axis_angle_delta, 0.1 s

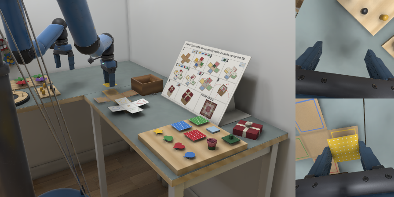R 472 123 59, 0 -1 -100, 25 97 -1, 60. L 361 374 128, 0 0 -100, -25 97 0, 94. Base. Camera -368 -1041 533, 64 67 -37, 71 -70 -3

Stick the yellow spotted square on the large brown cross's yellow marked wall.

right position: 0.0 0.0 -0.3; rotation: 0.92 -0.37 0.07 0.4; gripper: 5.8
left position: 0.0 -0.1 0.0
base: 0.0 0.0 0.0
